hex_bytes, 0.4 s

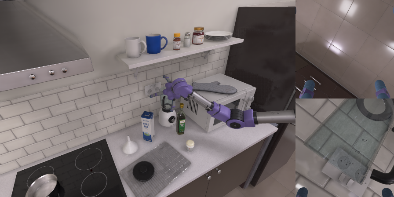R 112 613 1039, -20 61 76, -97 0 -25, 195, tips 0 -128 167, 131 0 166, 0 131 166, -130 0 166. L 384 554 -92, -43 90 -6, -16 -1 99, 195, tips 0 110 179, 110 0 179, 0 -110 179, -110 0 179. Camera 1816, -3 53 85, 100 7 0

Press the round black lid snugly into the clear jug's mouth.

95F8C154380080080000080086484676680086880075286B8A5800862800800800800800800000800800800800800800800800800800800800
